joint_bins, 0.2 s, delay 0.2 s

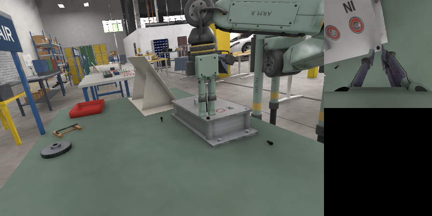R joints -50 103 72 108 72 102 155, 670 -51 968, 0 0 -100, 60 80 0, 18. Torso joints 615. Base. Camera 1068 248 1139, -60 -74 -30, -75 65 -12

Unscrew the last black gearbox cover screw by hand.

128 127 129 129 129 127 128 39 128 128 128 128
